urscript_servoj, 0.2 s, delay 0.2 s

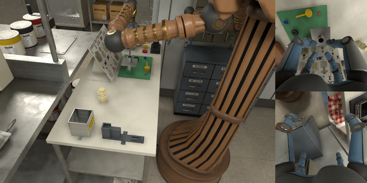R joints -73 -48 77 122 47 -97 58, 459 -489 99, 10 1 -100, 73 -68 7, 195, tips 0 -110 179, 109 0 179, 0 109 179, -109 0 179. L joints 32 71 -87 106 73 -98 46, 632 55 244, 0 0 -100, -90 43 0, 51, tips 0 37 177, 33 0 176, 0 -33 176, -33 0 176. Torso joints 447. Base. Camera -80 1126 926, 39 -65 -65, -84 -54 4
servoj([-1.2794, -0.8461, 1.3497, 2.1274, 0.8219, -1.6846, 1.0188]) # right
rq_move(0) # right
set_thumb([0.000, -0.110, 0.179]) # right
set_index([0.109, 0.000, 0.179]) # right
set_middle([0.000, 0.109, 0.179]) # right
set_ring([-0.109, 0.000, 0.179]) # right
servoj([0.5656, 1.2453, -1.5151, 1.8462, 1.2655, -1.7074, 0.8001]) # left
rq_move(189) # left
set_thumb([0.000, 0.037, 0.177]) # left
set_index([0.033, 0.000, 0.176]) # left
set_middle([0.000, -0.033, 0.176]) # left
set_ring([-0.033, 0.000, 0.176]) # left
set_torso([0.447])
set_base([0.000, 0.000, 0.0000])

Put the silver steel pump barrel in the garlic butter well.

servoj([0.5692, 1.2270, -1.5327, 1.8372, 1.2430, -1.6932, 0.7909]) # left
rq_move(177) # left
set_thumb([0.000, 0.040, 0.179]) # left
set_index([0.040, 0.000, 0.179]) # left
set_middle([0.000, -0.040, 0.179]) # left
set_ring([-0.040, 0.000, 0.179]) # left
set_base([0.000, 0.000, -0.0004])
